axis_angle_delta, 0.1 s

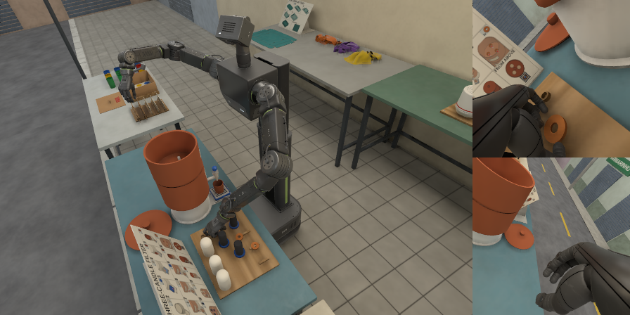R 520 -359 1185, 0 0 -100, 71 71 0, 22, tips 13 22 105, 20 57 105, 5 56 105, -8 34 56, -18 33 50. L 492 298 732, 0 0 -100, -97 23 0, 30, tips 13 -10 91, 13 -69 91, 5 -37 62, -8 -34 56, -18 -33 50. Base. Camera 723 1040 1858, -35 -66 -66, -83 55 -11

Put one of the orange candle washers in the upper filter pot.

right position: 0.0 0.0 0.0; gripper: 2.2; thumb: 0.0 -0.1 -0.1; index: 0.0 0.0 0.0; middle: 0.0 0.0 0.0; ring: 0.0 0.0 0.0; little: 0.0 0.0 -0.1
left position: 0.0 0.0 -0.3; rotation: -0.35 0.43 0.83 0.1; gripper: 3.0; thumb: 0.0 0.0 0.0; index: 0.0 0.1 0.0; middle: 0.0 0.0 0.0; ring: -0.1 0.0 0.0; little: 0.0 0.0 0.0
base: 0.0 0.0 0.0
